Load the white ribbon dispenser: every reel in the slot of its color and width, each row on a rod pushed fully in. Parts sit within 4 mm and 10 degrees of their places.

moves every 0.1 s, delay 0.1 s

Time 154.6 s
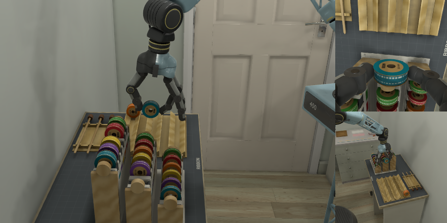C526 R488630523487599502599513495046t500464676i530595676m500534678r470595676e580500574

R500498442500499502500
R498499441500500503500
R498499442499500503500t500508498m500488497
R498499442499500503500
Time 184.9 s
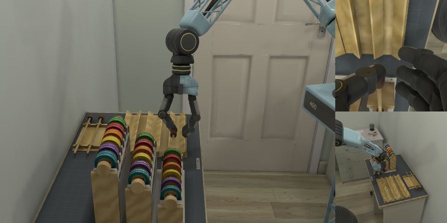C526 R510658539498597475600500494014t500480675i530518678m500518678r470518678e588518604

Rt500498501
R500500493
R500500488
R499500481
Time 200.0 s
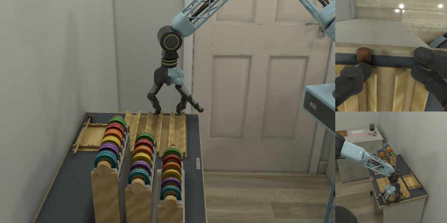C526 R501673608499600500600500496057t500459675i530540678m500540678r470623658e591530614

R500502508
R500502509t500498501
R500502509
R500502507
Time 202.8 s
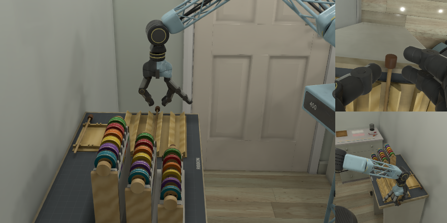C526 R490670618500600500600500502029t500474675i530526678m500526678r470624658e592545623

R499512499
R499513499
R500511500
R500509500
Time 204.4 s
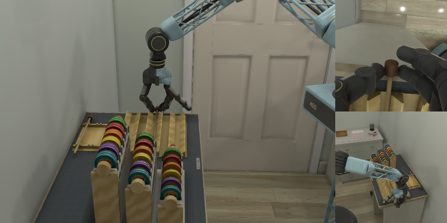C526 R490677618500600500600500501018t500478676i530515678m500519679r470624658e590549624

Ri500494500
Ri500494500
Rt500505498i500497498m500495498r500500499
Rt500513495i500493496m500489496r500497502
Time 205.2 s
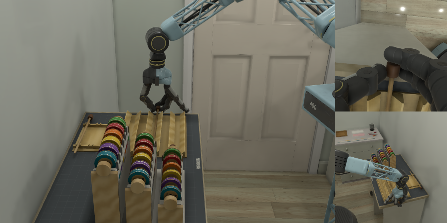C526 R490677618500600500600500501014t500483674i530497672m500520679r470612668e590549624

Ri500499500m500477491r500499500
Rt500514494
R500498500
R499493500
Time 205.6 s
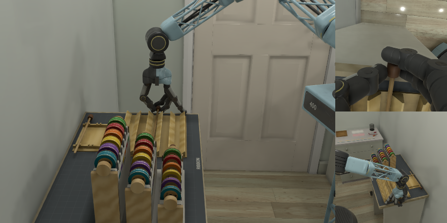C526 R490677618500600500600500501014t500483674i530496671m500521679r470604673e590549624

R499486499e503494499
R499480497e504491498
R499478492e503487495
R497478484e501485493
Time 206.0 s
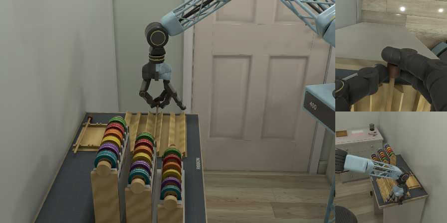C526 R490671617500600500600500501014t500483674i530496671m500521679r470603674e591546623

R498478478e499485492
R498478476i500499500m500476490r500505497e499484491
R498481478e499485491
R498485482e498489493
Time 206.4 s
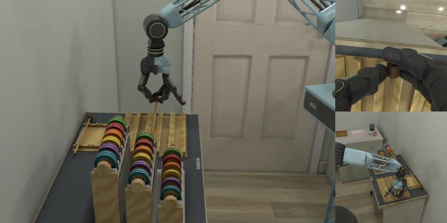C526 R489663610500600500600500501014t500483674i530495671m500521679r470603673e591539620

R499491488e499494496
R500496495e500498499
hold
hold
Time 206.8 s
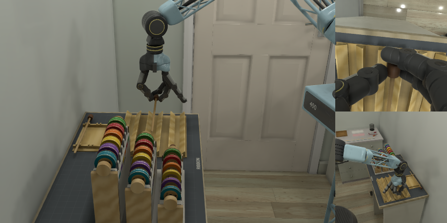C526 R488658604500600500600500501014t500483674i530495671m500521679r470607671e591536618

hold
R499496495m500475490
R499491489
R497485482
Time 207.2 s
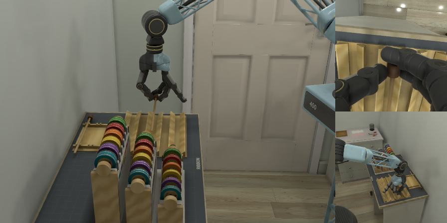C526 R488658604500600500600500501014t500483674i530495671m500521679r470607671e590536618

R496482477499501500500
R496480474
R497481474498500500500e499491493
R497484473e498493494
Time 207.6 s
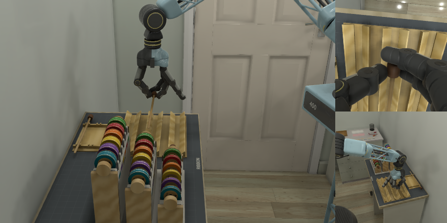C526 R487650594500600499600500500014t500483674i530495671m500521679r470607671e589531614

R497489474e496494493
R498494478
R499497483
R500499491t500514495m500474489
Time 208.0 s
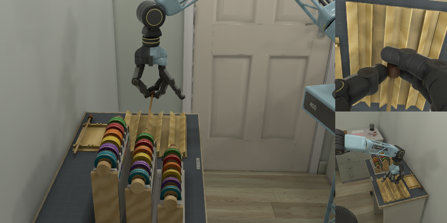C526 R486646584500600498600500500014t500483674i530495671m500521679r470607671e588528611

hold
hold
hold
R500500496
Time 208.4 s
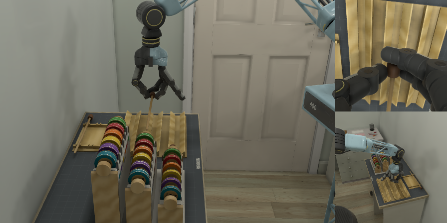C526 R486646582500600498600500500014t500483675i530495671m500521679r470607671e587527610

R500500491
R500500485
R499500483
R499500484
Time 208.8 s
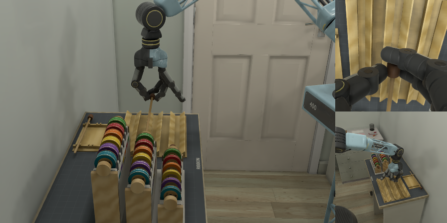C526 R486646579500600498600500500014t500483675i530495671m500521679r470607671e586526609

R500499487
R500499490
R500499492i500499500m500473488
hold
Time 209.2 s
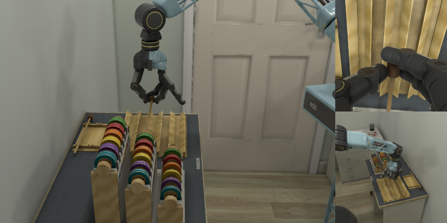C526 R486646573500600498600500500014t500483675i530495671m500521679r470607671e584525607

R500500499
hold
hold
R500500499
R500500497
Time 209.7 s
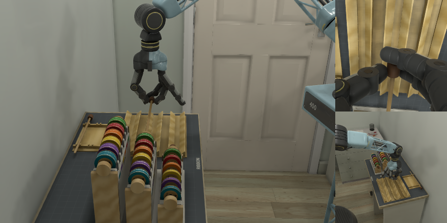C526 R485646572500600498600500500014t500483675i530494671m500521679r470607671e584525606

R500500495
R500499494
R500499494
R500500494
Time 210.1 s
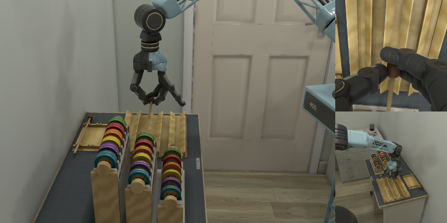C526 R485646570500600498600500500014t500483675i530494671m500521679r470607671e583525606

R500500492
R499500491e497502500
R499500489e497502500
R499500488e497501499
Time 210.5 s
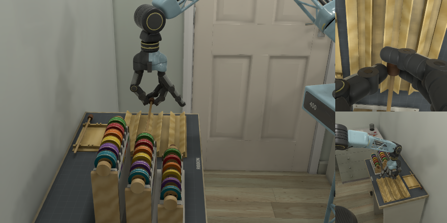C526 R485646569500600498600500500014t500483675i530494671m500520679r470607671e583524605

R500500490t500513495i500501501m500474488
R500500488t500508497i500503502m500479491r500501499
R500500486t500509496i500506503m500488497r500502498
R500499484t500505498i500508504m500491498r500504497
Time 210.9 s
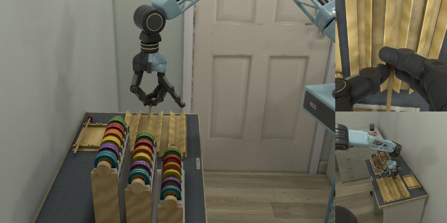C526 R485646568500600499600500499006t500486674i530492671m500516677r470606671e582525605

R500499483t500502500i500511505m500493499r500508494
Rt500499501i500510505m500493498r500511492
R499500487r500511492
Rt500501500i500502501m500496499r500511492
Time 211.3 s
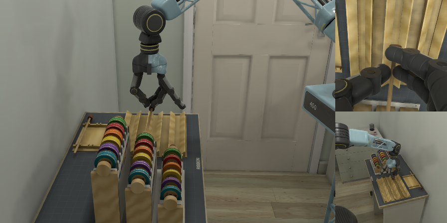C526 R485645563500600498600500500000t500488674i530502676m500511677r470609670e581524604

R501501504i500499500r500508494
R502498506498501500500t500500502i500503502m500500502r500512490
R502493509496501500500t500501502i500504502m500498502
R501494508t500502501m500497501
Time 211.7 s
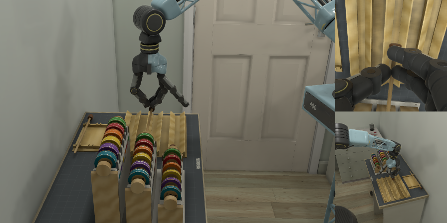C526 R485645564500600496600500500000t500487675i530504677m500510678r470621661e582524604

Rt500502500i500501500m500499499
R499500498t500508496i500494497m500493496r500499501
R501500501499500500500t500510495i500493496m500492496r500497502
R503500508497501500500t500503497i500500498m500497498r500498501
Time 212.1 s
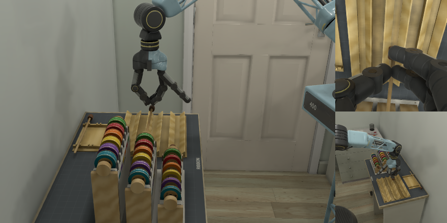C526 R485644566500600494600500499000t500490675i530503677m500509678r470624658e584525606

R506500514495501500500t500494500i500511502m500505500r500501499
R509501520491501500500t500490501i500517503m500509500r500503497
R512503525489502500500
R512506527489502501500t500494501r500501499
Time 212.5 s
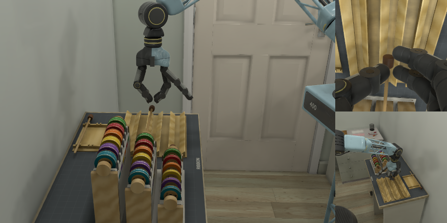C526 R488644572500599485600500498007t500484675i530513677m500514677r470624658e589528612

R510509520491501501500
R506515510495501500500
R502518502
R500516497
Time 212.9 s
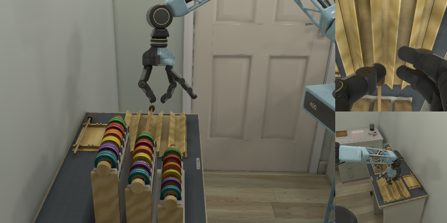C526 R492648579499597475600500496014t500480676i530518678m500518678r470625657e597536621

R500512498500500500500
R500506499
hold
hold
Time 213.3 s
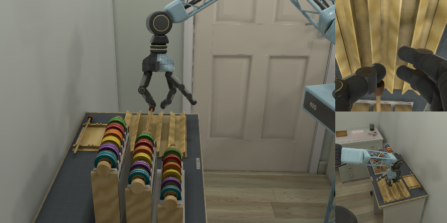C526 R492653578499597474600500496014t500480676i530518678m500518678r470625657e595539622

hold
R500500496
R500500491
R500499489
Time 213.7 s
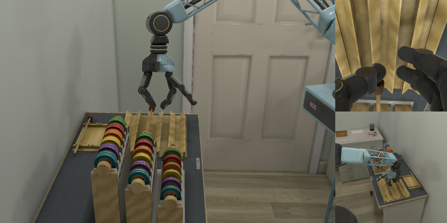C526 R492653577499597474600500496014t500480676i530518678m500518678r470625657e595539621

R500498491
R500494494
R499491493e501499500
R499489492
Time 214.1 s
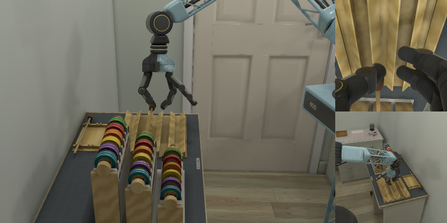C526 R492652575499597475600500495014t500480676i530518678m500518678r470625657e594537620

R499488490
R499488489t500499501
R499489487
R499492483t500498501
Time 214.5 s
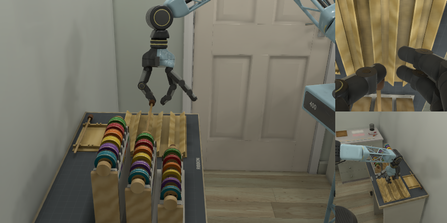C526 R492648575498597475600500494014t500481675i530518678m500518678r470625657e596535620

R499495479
R498498477
R498500477t500497501
R499500477
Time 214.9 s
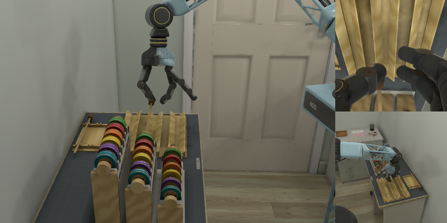C526 R491645571498597475600500493014t500481675i530518678m500518678r470625657e595533618

R500500478
hold
Rt500498501
hold
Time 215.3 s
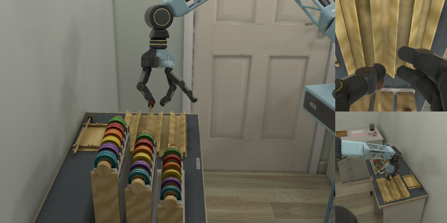C526 R491646568498597475600500494015t500480675i530518678m500518678r470625657e594532617

Rt500498502
R499500488
R499500482
R499500476t500498501
R498499469
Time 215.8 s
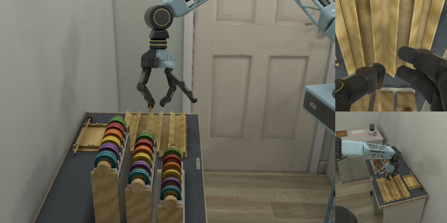C526 R491646567498597475600500493015t500480676i530518678m500518678r470625657e593532617

R498499466
R499500464
R499500464
R499500464
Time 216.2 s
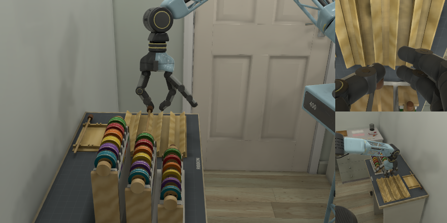C526 R491646558498597476600500493015t500479676i530518678m500518678r470625657e590530614

R498500463
R499500463
R499500464t500499500e486502493
R499500464
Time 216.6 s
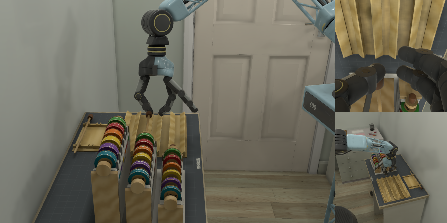C526 R490645548499597476600500493015t500479676i530518678m500518678r470625657e586528610

R498500464
R499500464
R499500464
R499500464
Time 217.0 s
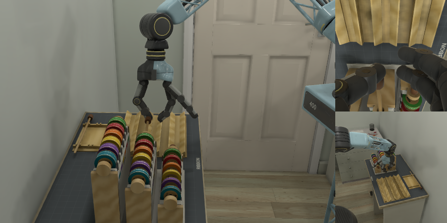C526 R490646538499597476600500493015t500480676i530518678m500518678r470625657e581527607

R499500464
R499500464
R499500465
R499500466
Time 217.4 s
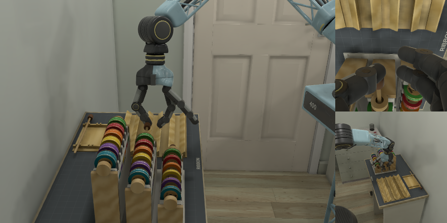C526 R490646528499597476600500493015t500480676i530518678m500518678r470625657e577526602

R499500467t500498501
R499500471
R499499475
R499499478
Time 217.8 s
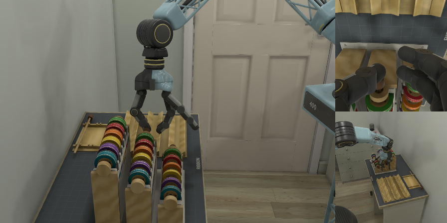C526 R489646521499597476600500493015t500480676i530518678m500518678r470625657e573525598

R499499480
R500499483
R500499486t500497501
hold
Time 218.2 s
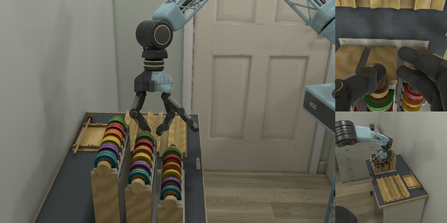C526 R489646518499597476600500493014t500480676i530518678m500518678r470625657e571524596

hold
R500499493499497501500
R500499502501497502500
R501498519503498503500e512497507
R502497537505498504500t500498501
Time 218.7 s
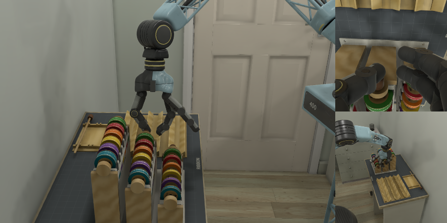C526 R489646519498597477600501495016t500479676i530518678m500518678r470625657e572524596

R503496548506499504500t500500501
R503494548506500504500t500501499
R502494535505500503500t500502499
R501496523503500502500
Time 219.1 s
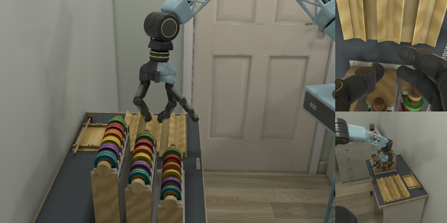C526 R490644538492598484600507496016t500479676i530518678m500518678r470625657e581520600

R500498510502500501500
R500499501
hold
hold
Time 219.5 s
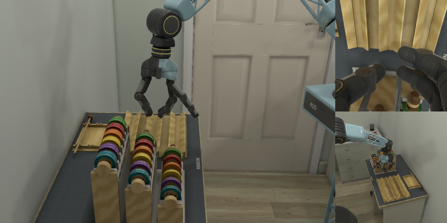C526 R490643542491599486600509496015t500479676i530518678m500518678r470625657e585518600

Ri500501500
R500500500t500490504i500511504m500510504r500495504
Rt500470508i500534507m500530507r500485512
Rt500441504i500544505m500548506r500476516
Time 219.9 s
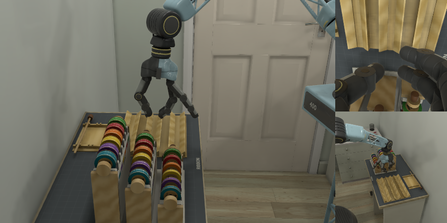C526 R490643542491599487600509496025t500475678i530524680m500523680r470622659e585518600

Rt500439497i500555498m500556498r500474516
Rt500457493i500537495m500538495r500479511
Rt500478494i500526494m500526493
Rt500487496i500513496m500513496
